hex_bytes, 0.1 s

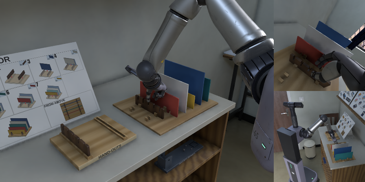R 59 452 863, -22 94 26, 76 0 65, 21, tips 13 22 104, 20 56 105, 5 57 105, -8 33 56. Base. Camera 524, 0 44 90, 100 0 0

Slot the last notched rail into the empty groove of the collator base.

7E9805862800800800C767FF8268008007D98008007CC800800800800800800800
